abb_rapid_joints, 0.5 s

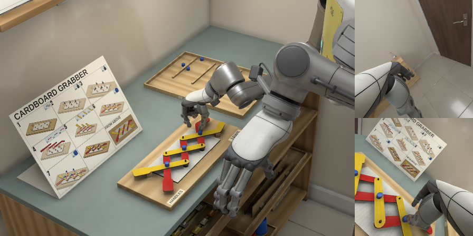R joints -1 27 -39 115 -14 -81 67, 475 -231 71, 0 0 -100, 93 -37 0, 12, tips 15 31 134, 16 71 135, 7 48 79, -11 44 71. L joints 120 137 -102 137 -108 91 -111, 324 508 480, 0 -1 -100, -64 -76 1, 104, tips 9 10 133, 25 -112 135, 6 -113 135, -11 -113 131. Torso joints 914. Base. Camera 345 1254 1159, 10 -81 -58, -99 -10 -4
T_ROB_R: MoveAbsJ [-0.6,26.6,-39.4,115.0,-13.9,-81.3,67.0], vmax, fine, tool0;
T_ROB_R: g_MoveTo 12.4;
T_ROB_R: Set_thumb [15.3,30.7,134.0];
T_ROB_R: Set_index [16.4,71.1,135.5];
T_ROB_R: Set_middle [6.7,47.6,79.2];
T_ROB_R: Set_ring [-11.0,43.9,70.8];
T_ROB_L: MoveAbsJ [119.5,136.8,-101.8,136.8,-107.7,91.4,-111.1], vmax, fine, tool0;
T_ROB_L: g_MoveTo 103.7;
T_ROB_L: Set_thumb [8.8,9.9,133.1];
T_ROB_L: Set_index [24.9,-112.5,134.8];
T_ROB_L: Set_middle [6.5,-112.6,135.3];
T_ROB_L: Set_ring [-11.4,-113.1,131.3];
Set_torso [913.8];
Set_base [0.0,0.0,0.0];

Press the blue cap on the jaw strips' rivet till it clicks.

T_ROB_R: MoveAbsJ [-0.6,26.9,-40.1,113.0,-14.2,-79.4,68.2], vmax, fine, tool0;
T_ROB_R: g_MoveTo 11.9;
T_ROB_R: Set_thumb [15.1,30.3,134.3];
T_ROB_R: Set_index [16.3,70.5,135.4];
T_ROB_R: Set_middle [6.7,46.6,79.9];
T_ROB_R: Set_ring [-11.0,43.9,71.0];
T_ROB_L: MoveAbsJ [119.6,136.1,-101.8,136.7,-107.6,91.6,-110.7], vmax, fine, tool0;
Set_torso [912.1];
